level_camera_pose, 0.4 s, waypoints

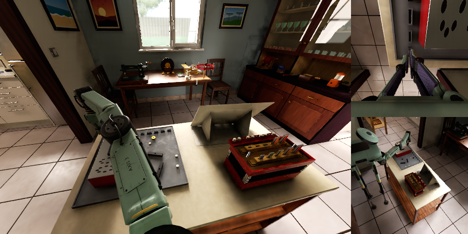R -449 491 539, 0 100 0, 19 0 -98, 3. Base. Camera 571, 0 58 81, 100 0 0
R388623385500600500519500402003 B500500500

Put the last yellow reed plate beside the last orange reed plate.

R406604383500600500520500402000
